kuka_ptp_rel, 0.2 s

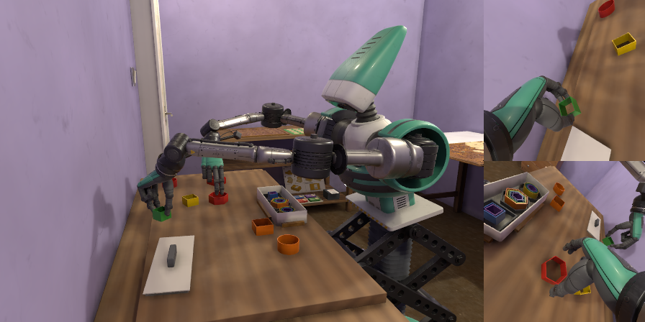R joints 121 51 -108 87 133 -65 -62, 558 -162 902, 1 1 -100, 4 100 1, 89, tips 15 -4 125, 24 99 126, 6 99 125, -10 40 66, -22 39 60. L joints 109 9 -90 30 110 -61 -31, 748 56 922, 1 -1 -100, -67 74 -1, 32, tips 15 -21 124, 24 -67 126, 7 -68 125, -10 -43 56, -22 -42 51. Torso joints 156. Base. Camera 681 980 1282, -18 -95 -24, -98 19 -3

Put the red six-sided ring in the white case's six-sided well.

R: PTP_REL {A1 -1.81, A2 0.02, A3 0.00, A4 0.11, A5 -0.71, A6 1.38, A7 -0.75}
R: GRIP(68.5)
R: SET_thumb({thumb_x 0.2, thumb_y 4.5, thumb_z 0.0})
R: SET_index({index_x -0.1, index_y -7.9, index_z 0.4})
R: SET_middle({middle_x 0.0, middle_y -6.9, middle_z 0.0})
L: PTP_REL {A1 0.04, A2 0.24, A3 -0.04, A4 0.42, A5 -0.05, A6 0.07, A7 0.20}
L: GRIP(17.0)
